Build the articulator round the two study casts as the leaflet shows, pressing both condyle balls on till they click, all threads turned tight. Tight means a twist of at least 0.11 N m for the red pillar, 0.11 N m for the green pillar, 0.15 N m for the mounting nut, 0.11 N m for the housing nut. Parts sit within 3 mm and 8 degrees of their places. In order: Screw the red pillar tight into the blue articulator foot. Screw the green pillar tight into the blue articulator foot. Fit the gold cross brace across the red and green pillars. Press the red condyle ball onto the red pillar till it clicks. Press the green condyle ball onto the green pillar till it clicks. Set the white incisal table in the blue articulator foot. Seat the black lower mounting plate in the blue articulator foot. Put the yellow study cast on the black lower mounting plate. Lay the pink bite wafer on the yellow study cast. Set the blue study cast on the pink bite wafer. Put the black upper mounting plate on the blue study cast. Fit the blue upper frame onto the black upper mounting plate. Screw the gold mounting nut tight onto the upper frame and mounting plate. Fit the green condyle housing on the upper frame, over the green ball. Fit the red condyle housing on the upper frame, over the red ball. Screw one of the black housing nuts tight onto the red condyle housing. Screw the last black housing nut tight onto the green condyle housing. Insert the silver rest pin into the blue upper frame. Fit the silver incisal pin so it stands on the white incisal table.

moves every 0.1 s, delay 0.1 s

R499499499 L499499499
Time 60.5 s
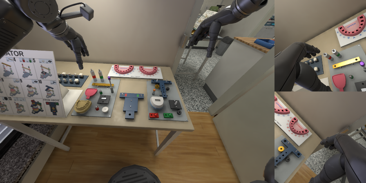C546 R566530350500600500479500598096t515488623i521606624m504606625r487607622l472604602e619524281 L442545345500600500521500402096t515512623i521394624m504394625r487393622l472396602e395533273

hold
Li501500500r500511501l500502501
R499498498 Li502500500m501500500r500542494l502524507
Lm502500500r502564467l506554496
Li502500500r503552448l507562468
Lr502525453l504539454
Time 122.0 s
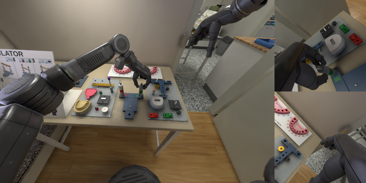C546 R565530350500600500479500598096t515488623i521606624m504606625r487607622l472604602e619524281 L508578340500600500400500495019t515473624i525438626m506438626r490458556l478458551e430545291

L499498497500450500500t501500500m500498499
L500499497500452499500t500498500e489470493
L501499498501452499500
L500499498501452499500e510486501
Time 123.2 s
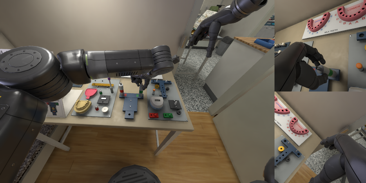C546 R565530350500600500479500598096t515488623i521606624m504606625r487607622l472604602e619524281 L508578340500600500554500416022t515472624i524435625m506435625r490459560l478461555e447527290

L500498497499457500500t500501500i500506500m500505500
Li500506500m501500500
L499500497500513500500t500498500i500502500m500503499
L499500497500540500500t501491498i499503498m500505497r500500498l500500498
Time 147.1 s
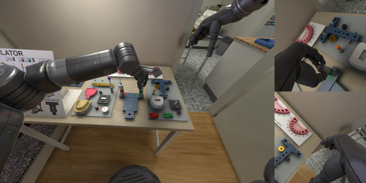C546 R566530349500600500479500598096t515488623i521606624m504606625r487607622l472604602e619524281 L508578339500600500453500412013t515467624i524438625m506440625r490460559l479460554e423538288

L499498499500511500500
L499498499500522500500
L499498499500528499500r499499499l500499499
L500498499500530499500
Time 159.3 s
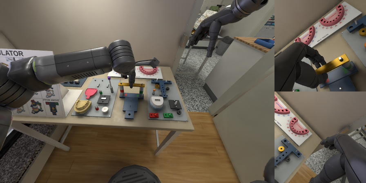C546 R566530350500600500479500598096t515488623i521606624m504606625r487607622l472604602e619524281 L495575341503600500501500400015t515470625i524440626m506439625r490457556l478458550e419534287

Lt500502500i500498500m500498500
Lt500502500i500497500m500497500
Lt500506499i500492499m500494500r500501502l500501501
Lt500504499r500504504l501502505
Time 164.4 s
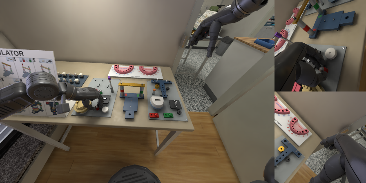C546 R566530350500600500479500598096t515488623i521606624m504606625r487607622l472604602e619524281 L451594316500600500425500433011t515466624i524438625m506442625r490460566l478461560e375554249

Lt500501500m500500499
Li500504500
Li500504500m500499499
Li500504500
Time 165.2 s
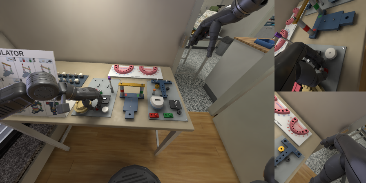C546 R566530350500600500479500598096t515488623i521606624m504606625r487607622l472604602e619524281 L451594316500600500425500433008t515467625i524446626m506442625r490460566l478461560e375554249

Lt501490497r500500497
Li499503498m500504498l501500497
Lt501491497i499505498m500505498r500500497l501500497
Lt501490497i499506497m500506497r500500497
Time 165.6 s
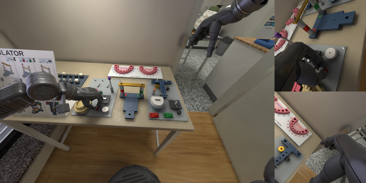C546 R566530350500600500479500598096t515488623i521606624m504606625r487607622l472604602e619524281 L451594316500600500425500433005t515464624i524446625m506443625r490460564l479460558e375554249

Li499505498r500500497l500500498
Li499505498r500500497l500500498
L500498499l500500498
L500492499r500499497l500499498
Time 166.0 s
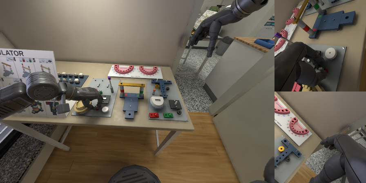C546 R566530350500600500479500598096t515488623i521606624m504606625r487607622l472604602e619524281 L451594316500600500425500433004t515464624i524447625m507443625r490460560l479461555e375554249

L501484500
L505475503
L510470508t500490497m499506497r499499498l500499498e509485517
L520468515
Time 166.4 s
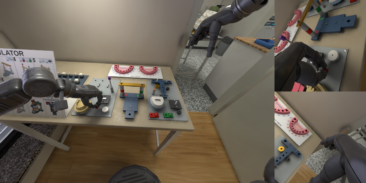C546 R566530350500600500479500598096t515488623i521606624m504606625r487607622l472604602e619524281 L452589317500600500426500433004t515464624i524447625m507443625r490459558l479460553e375553250

L528468522
L533467525i499504499r500498499l500499499
L534467526
L533468525
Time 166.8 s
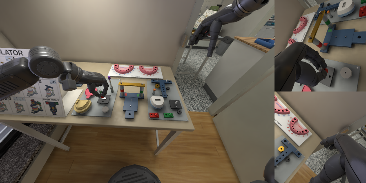C547 R566530350500600500479500598096t515488623i521606624m504606625r487607622l472604602e619524281 L461576324500600500425500433003t515464624i524447625m506443625r490458556l478458551e383546262

L532469525
L529472522e532480525
L526476520
L521485516t501489497m500507497
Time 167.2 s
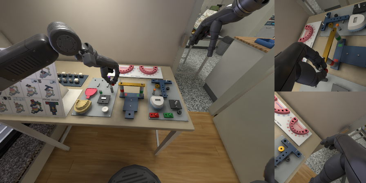C547 R566530349500600500479500598096t515488623i521606624m504606625r487607622l472604602e619524280 L474565335500600500425500433003t515464624i524447625m506443625r490457556l478458551e396539274

L517495513t501490497
L509505507
L503510502
L500508499
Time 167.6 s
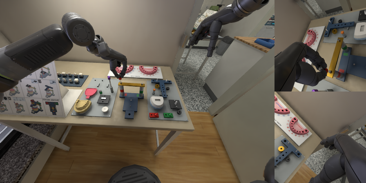C547 R566530349500600500479500598096t515488623i521606624m504606625r487607622l472604602e619524280 L481562340500600500425500433003t515464624i524447625m506443625r490457556l478458551e403536279

hold
hold
hold
L499500498501500499500
L499503497504500498500
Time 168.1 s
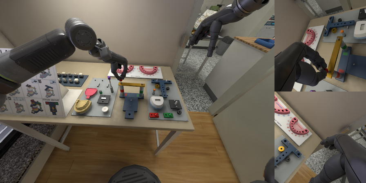C547 R566530349500600500479500598096t515488623i521606624m504606625r487607622l472604602e619524281 L481565340500600500425500433003t515464624i524447625m506443625r490457556l478458551e403538279

L498504496506499497500
L498505497505499497500
L499505498
L500506499
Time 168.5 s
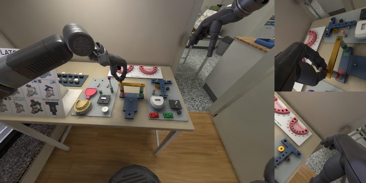C547 R566530349500600500479500598096t515488623i521606624m504606625r487607622l472604602e619524281 L481566340503600506426506433003t515464624i524447625m506443625r490457556l478458551e400540277

L500506499
L499505499
L499504499
L499505499
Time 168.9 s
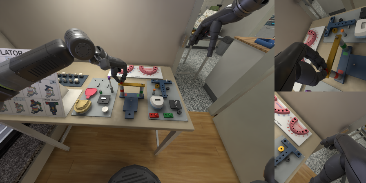C547 R566530349500600500479500598096t515488623i521606624m504606625r487607622l472604602e619524281 L481569340504600506426507433003t515464624i524447625m506443625r490457556l478458551e399542277

L499506499m499508496
L499508499t500487496i498504498m499509496
L499510499t501485495i498505498
L499511499m500509496
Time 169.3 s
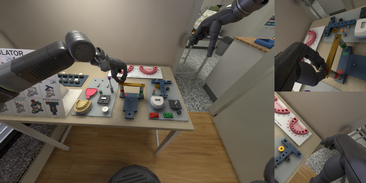C546 R566530350500600500479500598096t515488623i521606624m504606625r487607622l472604602e619524281 L481570340504600507426508433003t515464624i524448625m506443625r490457556l478458551e399543278

hold
hold
L499499500500500500500t502484494i499506497m500507497
hold
L499500500500500500500
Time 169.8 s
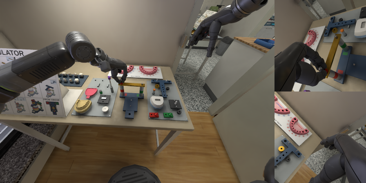C546 R566530350500600500479500598096t515488623i521606624m504606625r487607622l472604602e619524281 L481570340504600507426508433003t515463624i523448625m506443625r490457556l478458551e399543278

L499500499
hold
hold
L499499499499500501500
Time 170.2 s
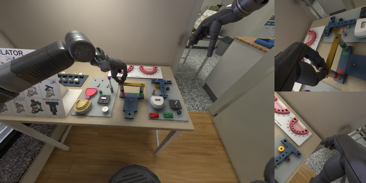C546 R566530350500600500479500598096t515488623i521606624m504606625r487607622l472604602e619524281 L481570340504600507426508433002t516463624i524448624m506443625r490457556l478458551e399543277

L499498499
Lt501488496i499504499
L499497499t500490497i499503499m500506498
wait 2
Lt500495498i499502499m500503498
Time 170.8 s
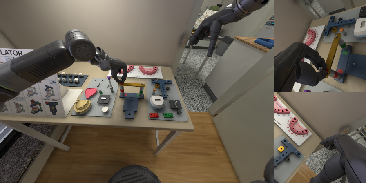C547 R566530349500600500479500598096t515488623i521606624m504606625r487607622l472604602e619524280 L481570340503600506426506433004t516464624i524447625m506442625r490457556l478458551e400542277

Lt500500499i500501500m500500499
Lt500501500i500499500m500499500
Lt500501500i500498500m500498500
Lt500502500i500497500m500498500
Lt500502500i500497500m500497500
Lt500505500i500492500m500495500r500502504l500502503
Li500491500m500497500r500501504l500501503
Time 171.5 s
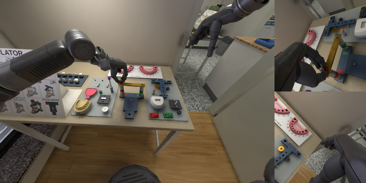C547 R566530349500600500479500598096t515488623i521606624m504606625r487607622l472604602e619524281 L481569340503600507426507433010t515467624i524444625m507440625r490457556l478458551e399542277

Lt500502500i500494500r500502507l501502506
L500499499l501501503
Lr500500504
Lr500500502l500500502
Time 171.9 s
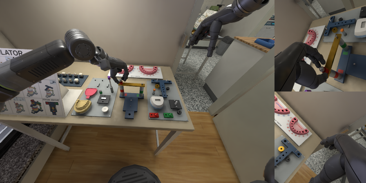C547 R566530349500600500479500598096t515488623i521606624m504606625r487607622l472604602e619524281 L481569340503600506426507433019t515470624i524436625m507437625r490459562l478460556e400542277

Lr500500502
hold
Lr500500502l500500502
L499498499r500501501
L498490499
L496482499500498500500t500502500i500498500m500498500l501501501
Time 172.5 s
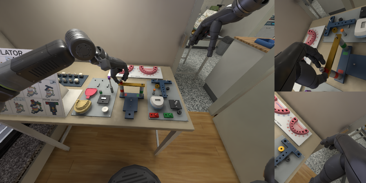C547 R566530349500600500479500598096t515488623i521606624m504606625r487607622l472604602e619524281 L481569340503600506426507433018t515470624i524436625m507437625r490459566l478460559e400542277

L484479500499494500500
L469483502499490500500m500498500
L455490505498486501500
L447498507498484501500e478496481
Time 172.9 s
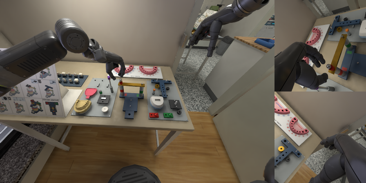C547 R566530349500600500479500598096t515488623i521606624m504606625r487607622l472604602e619524280 L476563341503600506431506428022t515471624i524434625m507435625r490460566l479461560e397539276

L444506507498483501500
L447513506498483500500
L458527504497483501500
L473538503497484501500
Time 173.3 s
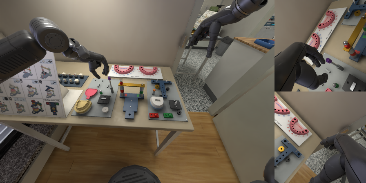C546 R566530350500600500479500598096t515488623i521606624m504606625r487607622l472604602e619524281 L455565344501600503449503414022t515472624i524434625m507434625r490460566l479461560e389540268

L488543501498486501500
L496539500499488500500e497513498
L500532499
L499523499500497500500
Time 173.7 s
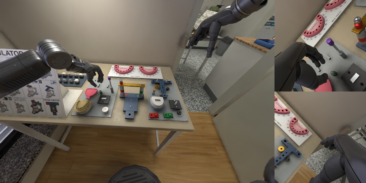C546 R566530350500600500479500598096t515488623i521606624m504606625r487607622l472604602e619524281 L448579344500600500465500406022t515472624i524434625m507434625r490460566l479461560e386546265

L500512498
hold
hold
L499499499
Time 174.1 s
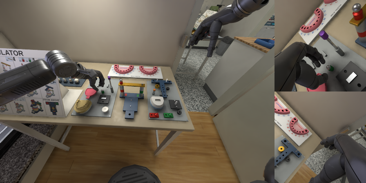C546 R566530350500600500479500598096t515488623i521606624m504606625r487607622l472604602e619524281 L448587344500600500469500405022t515472624i524434625m507434625r490460566l479461560e385548265

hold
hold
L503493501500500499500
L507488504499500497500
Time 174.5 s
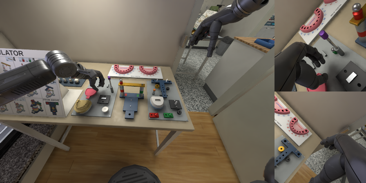C546 R566530350500600500479500598096t515488623i521606624m504606625r487607622l472604602e619524281 L448587344500600500469500405022t515472624i524434625m507434625r490460566l479461560e385548265

L516492509499500496500
L523501513498500495500
L524506514499500495500
L519506511499500496500
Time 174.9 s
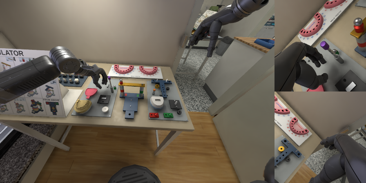C546 R566530350500600500479500598096t515488623i521606624m504606625r487607622l472604602e619524281 L454585348505600498469500405022t515472624i524434625m507434625r490460566l479461560e389548269

L511503506
hold
hold
L499499498
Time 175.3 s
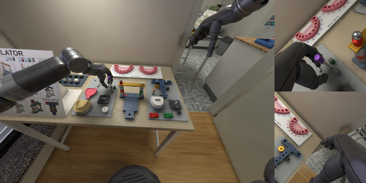C547 R566530349500600500479500598096t515488623i521606624m504606625r487607622l472604602e619524280 L459587351508600497469500405022t515472624i524434625m507434625r490460566l479461560e393549272

hold
L500497500500504500500
L501492503501511502500
L502488505502516503500e507493506
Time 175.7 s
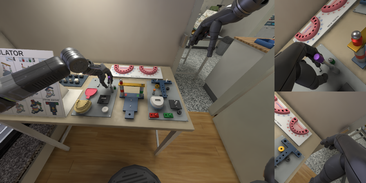C546 R566530350500600500479500598096t515488623i521606624m504606625r487607622l472604602e619524281 L459586351508600497468500405022t515472624i524434625m507434625r490460566l479461560e393549272

L503486506502518503500
L504487506502519503500
L505489505502519502500
L505490504502518502500
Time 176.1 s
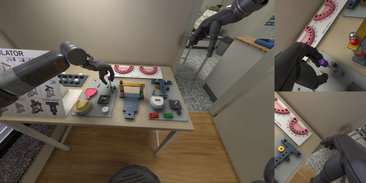C546 R566530350500600500479500598096t515488623i521606624m504606625r487607622l472604602e619524281 L460582354503600498447500415022t515472624i524434625m507434625r490460566l479461560e396547275

L505491503502518502500
L505492502502518501500
L505494501501519501500
L505496501501519501500
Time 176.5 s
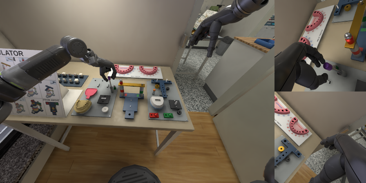C546 R566530350500600500479500598096t515488623i521606624m504606625r487607622l472604602e619524280 L462579355500600499429500429022t515472624i524434625m507434625r490460566l479461560e400547278

L505497500501518501500
L504499500501518500500
L504501499500518500500
L503503499500518500500
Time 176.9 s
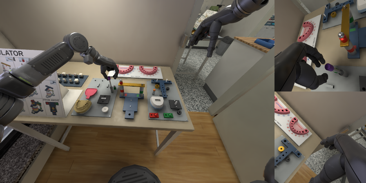C546 R566530350500600500479500598096t515488623i521606624m504606625r487607622l472604602e619524280 L465578356499600501412500452022t515472624i524434625m507434625r490460566l479461560e405548281

L503504498500518500500
L502506498499519499500
L502507498499519499500e519499509
L501509498498519500500
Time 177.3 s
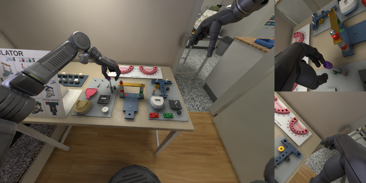C546 R566530349500600500479500598096t515488623i521606624m504606625r487607622l472604602e619524280 L466580356500600500403500475022t515472624i524434625m507434625r490460566l479461560e411550284

L501509497498518500500
L501510497498518500500
L500511498498518500500
L500509498499515501500
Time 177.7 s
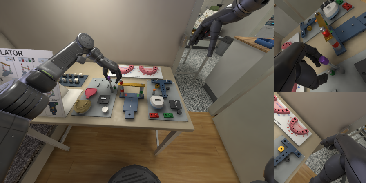C547 R566530349500600500479500598096t515488623i521606624m504606625r487607622l472604602e619524280 L467584355500600498400500501022t515472624i524434625m507434625r490460566l479461560e420549288

hold
hold
L499499498500500500500
L499499498
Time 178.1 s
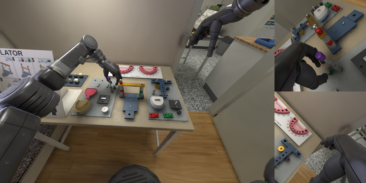C547 R566530349500600500479500598096t515488623i521606624m504606625r487607622l472604602e619524280 L467586355499600497401500514022t515472624i524434625m507434625r490460566l479461560e426548290

hold
L499504498
L499510498
L499515498
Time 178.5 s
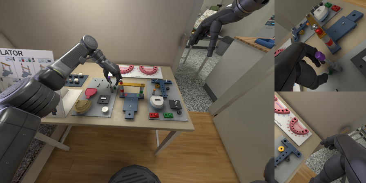C547 R566530349500600500479500598096t515488623i521606624m504606625r487607622l472604602e619524280 L467587355499600496401500514022t515472624i524434625m507434625r490460566l479461560e426549290

L499514499
L499512499
L499508499
hold
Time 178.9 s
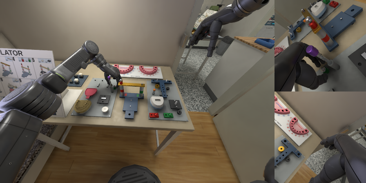C547 R566530349500600500479500598096t515488623i521606624m504606625r487607622l472604602e619524280 L467593355499600496401500514022t515472624i524434625m507434625r490460566l479461560e426552290

L499501498
hold
Lt500496500i500504500m500505500
hold
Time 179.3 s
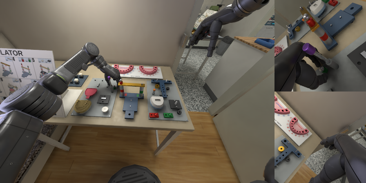C547 R566530349500600500479500598096t515488623i521606624m504606625r487607622l472604602e619524280 L467594355499600496401500514022t515472624i524434625m507434625r490460566l479461560e426553289

Lt500496500i500504500m500505500
Lt500497500i500504500m500505500
Lt500497500i500504500m500505500
Lt499497500i500504500m500505500
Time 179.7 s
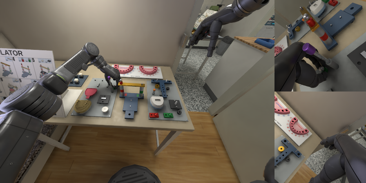C547 R566530349500600500479500598096t515488623i521606624m504606625r487607622l472604602e619524280 L467594355499600496401500514012t516467624i524439625m507441625r490460566l479461560e426553289

Lt499497500i500505500m500505500
Lt500501500i500504500m500501500
Li500505500m500500499
Lt500501500i500505500
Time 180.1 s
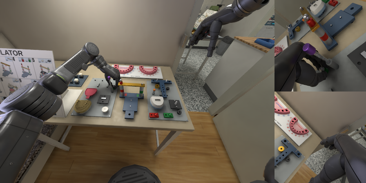C547 R566530349500600500479500598096t515488623i521606624m504606625r487607622l472604602e619524280 L467594355499600496401500514008t515467624i524444625m507444626r490460566l479461560e426553290

Lt500498500i500503500m500502500
Lt500491498i499501499m499504499r500499499l500500499
Lt501488496i498502498m499506498r500500497l500500497
Lt501487496i498503498l501500497
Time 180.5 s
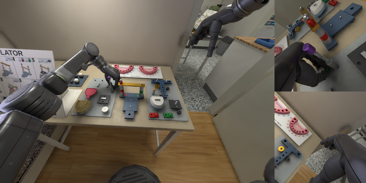C547 R566530349500600500479500598096t515488623i521606624m504606625r487607622l472604602e619524280 L467594355499600496401500514006t515466624i524446626m506445626r490460565l479461559e426553290

Li499505498m500506497r500500497
Lt501490497m500507497r500500497l501499497
hold
Lr500500497
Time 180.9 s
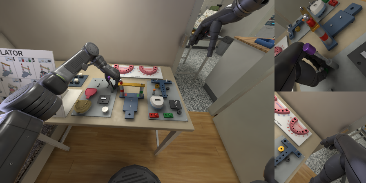C547 R566530349500600500479500598096t515488623i521606624m504606625r487607622l472604602e619524280 L467594355499600496401500514004t515465624i524446625m506445626r490460562l479461556e426553289

Lr500500497l500500498
L500498498
L500492498t500490497r500499497l500500498
L499483499
L499473499
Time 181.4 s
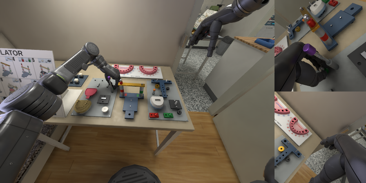C547 R566530349500600500479500598096t515488623i521606624m504606625r487607622l472604602e619524280 L467593355499600496401500514004t516465624i524446625m506445626r491460558l479460553e426552289

L500465498500499500500m499507496r499499499l500499499
L501456498500494500500e498476499
L504452497500489500500
L514455492500485500500r500498499l500499499
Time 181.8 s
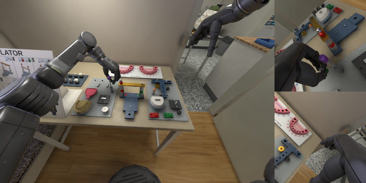C547 R566530349500600500479500598096t515488623i521606624m504606625r487607622l472604602e619524280 L467581355499600496401500511004t515465624i524446625m506445625r490459557l479459552e426546290

L527463487500484500500
L539477483500483500500
L546488481500483500500
L548495480500483499500e496499499
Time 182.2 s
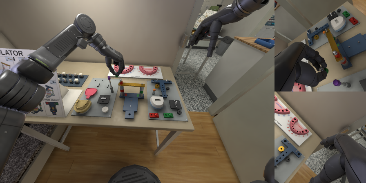C547 R566530349500600500479500598096t515488623i521606624m504606625r487607622l472604602e619524280 L476566351500600496401499490004t515465624i524446625m506446625r490457556l478458551e421541288

L547497480500484499500e501496500
L542497482500486499500t500489497e505494501
L538497483500488499500t500490497
L532498486500489499500
